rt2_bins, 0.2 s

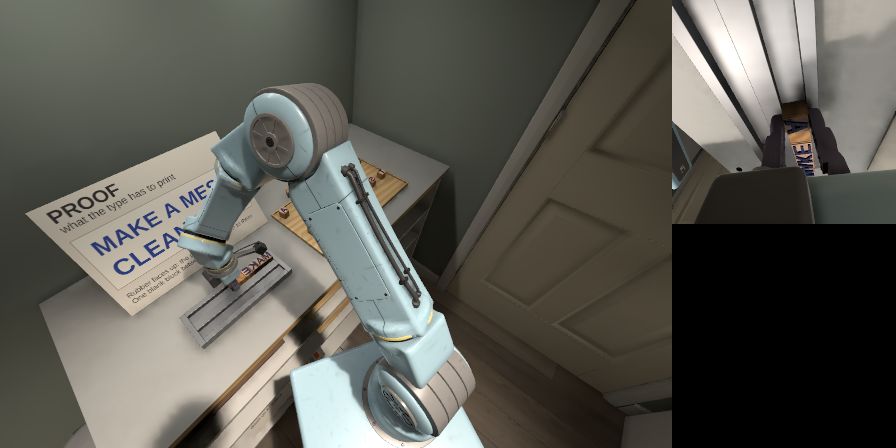R 403 301 41, -1 0 -100, 87 50 -1, 25. Head -18 49. Camera 14 160 645, 63 -21 -75, -31 -95 0

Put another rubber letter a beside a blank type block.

0 129 128 125 128 128 128 255 128 128
